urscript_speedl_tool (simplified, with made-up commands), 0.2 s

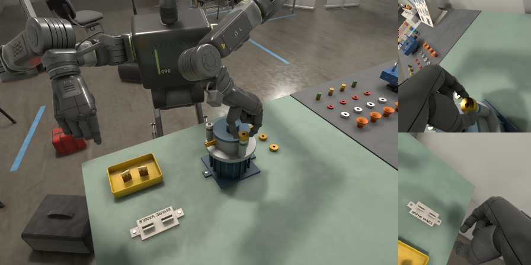R -250 369 436, 1 100 0, 42 0 -91, 7, tips 15 31 124, 15 63 125, 6 44 74, -10 40 66, -22 39 60. L 95 434 500, 0 100 0, -100 0 -8, 13, tips 16 -26 125, 15 -64 126, 7 -45 63, -10 -43 56, -22 -42 51. Base. Camera 1417, -3 65 76, 100 5 0

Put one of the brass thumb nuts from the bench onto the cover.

right: speedl(in_tool([0.002, 0.000, -0.001, 0.00, 0.00, 0.00]), a=5)
right: rq_move(236)
right: set_thumb([0.000, 0.000, 0.000])
right: set_index([0.000, 0.000, 0.000])
right: set_middle([0.000, 0.000, 0.000])
right: set_ring([0.000, 0.000, 0.000])
right: set_little([0.000, 0.000, 0.000])
left: speedl(in_tool([0.001, 0.002, 0.002, 0.00, -0.01, 2.01]), a=5)
left: rq_move(255)
left: set_thumb([0.000, 0.000, 0.000])
left: set_index([0.000, 0.000, 0.000])
left: set_middle([0.000, 0.000, 0.000])
left: set_ring([0.000, 0.000, 0.000])
left: set_little([0.000, 0.000, 0.000])
set_base([0.000, 0.000, 0.00])
